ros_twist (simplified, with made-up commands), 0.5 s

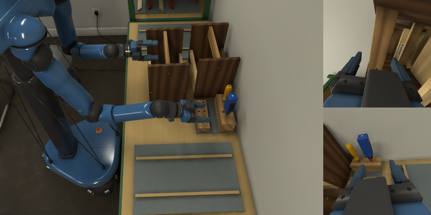R 743 -262 196, 92 14 -35, 15 -99 0, 70. L 523 87 259, 100 1 0, 0 0 -100, 88. Base. Camera 526 -1026 1278, 1 59 -80, 100 -2 0

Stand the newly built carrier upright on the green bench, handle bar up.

right_twist: {linear: {x: -0.023, y: -0.016, z: 0.011}, angular: {x: 0.00, y: 0.00, z: 0.00}}
right_gripper: {position: 0.070}
left_twist: {linear: {x: 0.000, y: 0.000, z: 0.000}, angular: {x: 0.00, y: 0.00, z: 0.00}}
left_gripper: {position: 0.088}
cmd_vel: {linear: {x: 0.000, y: 0.000}, angular: {z: 0.000}}
